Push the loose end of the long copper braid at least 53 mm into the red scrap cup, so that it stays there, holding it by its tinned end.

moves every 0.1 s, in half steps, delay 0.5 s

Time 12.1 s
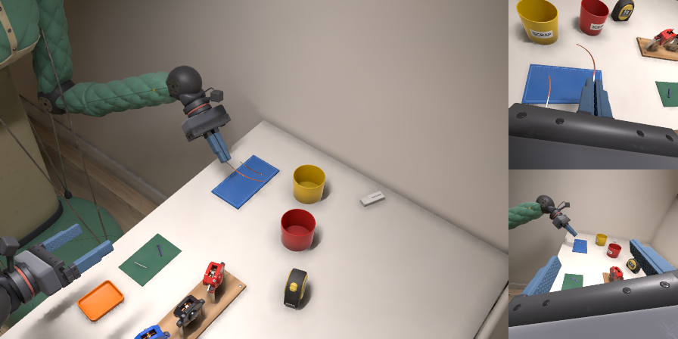C547 R428715407569507572568459439110e285755422 L485753494547559434423491437002e357776580

L551484445497508528500e627470495
L545486453498508523500e605470488
L536488463497506519500
L527490470498504515500
L519492478499502511500e540482481
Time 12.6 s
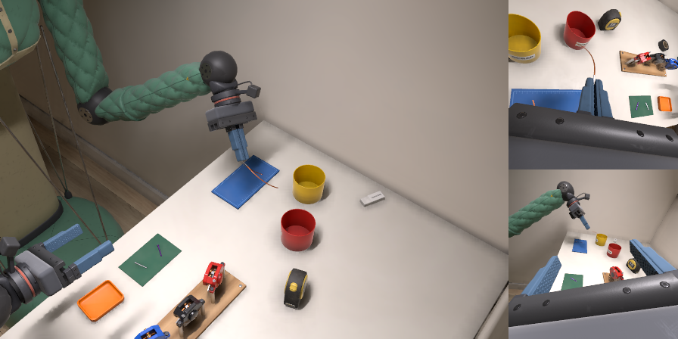C547 R428715407569507572568459439110e285755422 L497741480525568431425469442002e390773569

L513494488500502506500e535486499
L507496496e521492501
Le510496497
hold
hold
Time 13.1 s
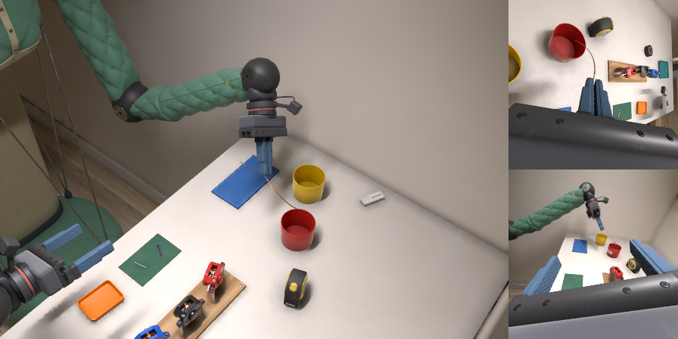C547 R428715407569507572568459439110e284755422 L509738467505570428430452448002e414766563

hold
hold
hold
L505518495510498506500e532488512
L510540485519498509500e556480522
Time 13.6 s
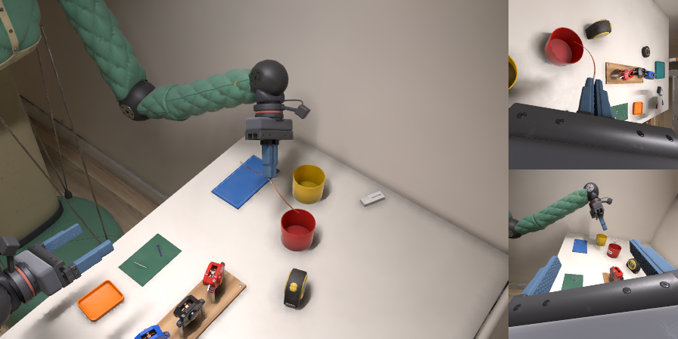C547 R428715407569507572568459439110e284755422 L510738465503570428431450448002e418764564

L518554483521500509500e560476521
L523556484517500510500e562474523
L522550488515500508500e551476511
L518542491512500505500
L512530493507500504500
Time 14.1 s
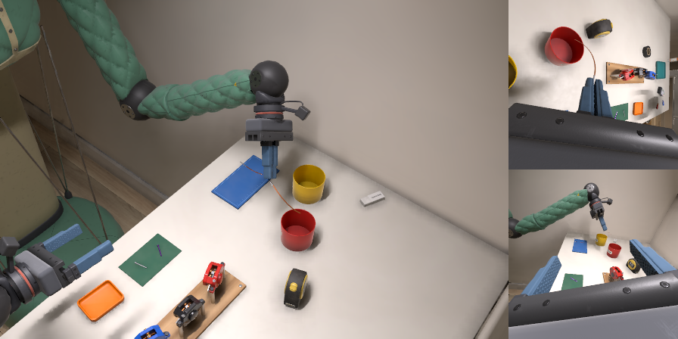C547 R428715407569507572568459439110e284755422 L511739464502572431432450446002e421764565

L507520496505500503500
L504508499
L502500501502500499500
hold
hold
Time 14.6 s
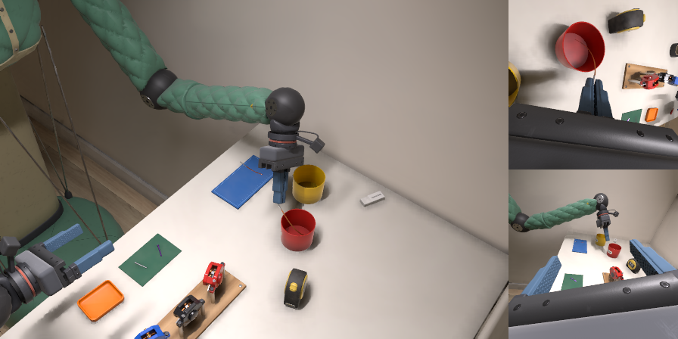C547 R428715407569507572568459439110e284755422 L516754460496582443436454439002e433758570

L499498504500500500518
hold
hold
hold
L501494504
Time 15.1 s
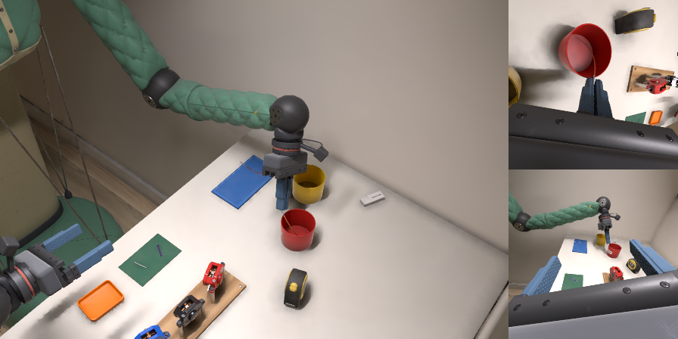C547 R428715407569507572568459439110e284755422 L518757459495584446436455437002e435757569

L501480510
L497462521498500499500e522490521
L487444530491500496500e521494546
L478436535481500493500
L472438534479500491500
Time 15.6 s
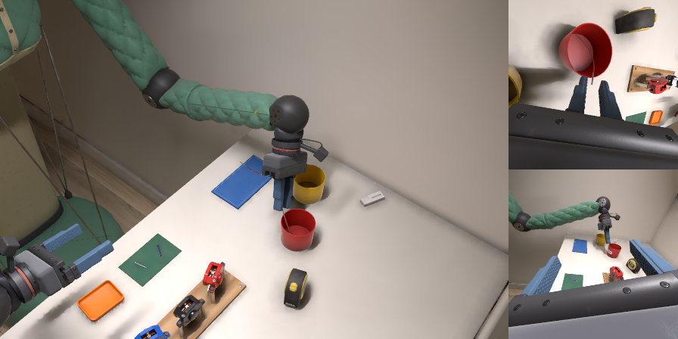C547 R428715407569507572568459439110e284755422 L518758459495584446436455437020e435757569

L468444529479500491500
L473456522481502493500
L481468515486502493500
L490482509
L497492505
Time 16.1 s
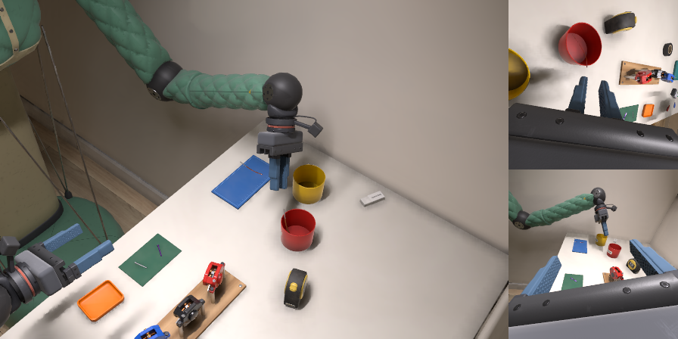C547 R428715407569507572568459439110e284755422 L515745465499579439435453441020e436758578

hold
hold
hold
hold
hold
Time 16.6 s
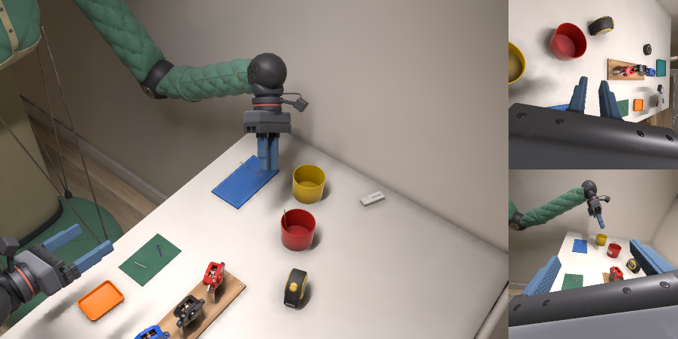C547 R428715407569507572568459439110e284755422 L509736469502571430431450447020e430761584

L496498501
hold
hold
hold
hold
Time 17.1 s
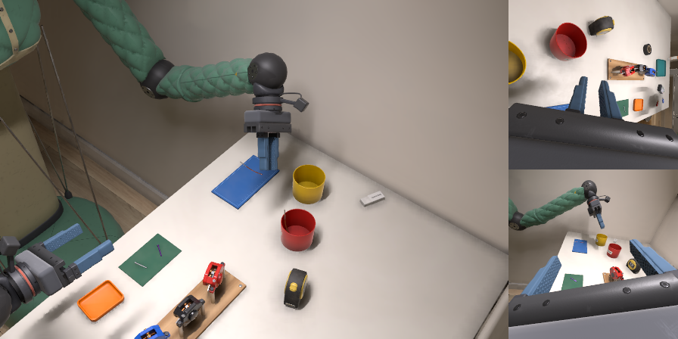C547 R428715407569507572568459439110e284755422 L509736470502571430431450447020e430761585

hold
hold
hold
hold
hold
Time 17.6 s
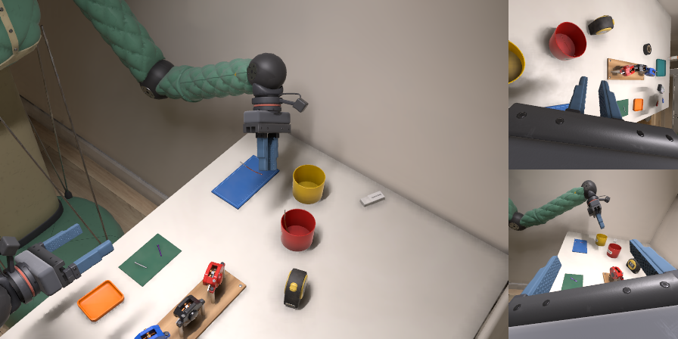C547 R428715407569507572568459439110e284755422 L509737470502571430431450447020e430761584

hold
hold
hold
hold
hold
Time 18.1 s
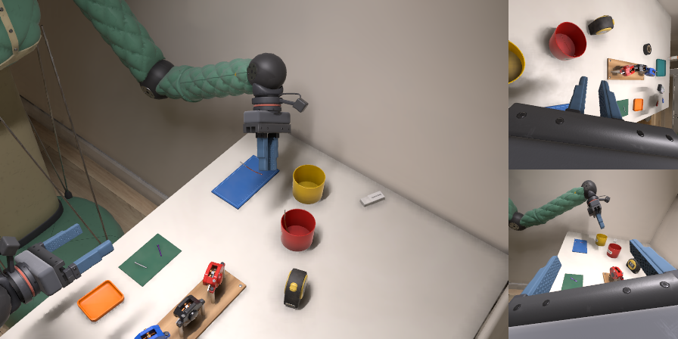C547 R428715407569507572568459439110e284755422 L509737470502571430431450447020e430761584

hold
hold
